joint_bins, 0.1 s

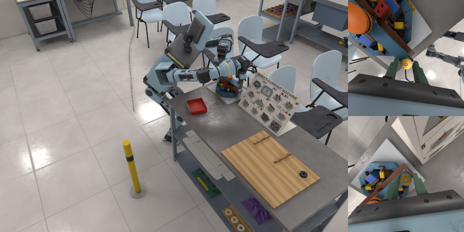R joints 143 11 -91 51 -79 102 15, 655 -115 142, 0 -1 -100, 44 -90 1, 37. L joints 141 17 -78 101 107 -102 -3, 447 25 142, 0 -1 -100, -100 1 0, 37. Torso joints 251. Base. Camera 956 -1867 1395, -34 66 -67, 91 42 -4

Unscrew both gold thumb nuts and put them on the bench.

129 127 127 126 129 128 170 86 124 126 133 127 126 123 88 86 127 128 128 128
